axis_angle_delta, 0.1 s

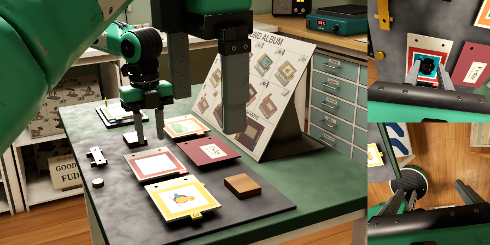R 411 -373 333, 0 0 -100, 0 -100 0, 110. L 507 131 88, -1 -5 -100, 100 -4 0, 36. Camera 234 -752 474, 35 86 -36, 92 -40 -6

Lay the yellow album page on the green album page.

right position: 0.0 0.0 0.0; rotation: 0.99 -0.09 0.10 0.1
left position: -0.2 -7.0 -0.2; rotation: 0.98 -0.18 0.04 0.5
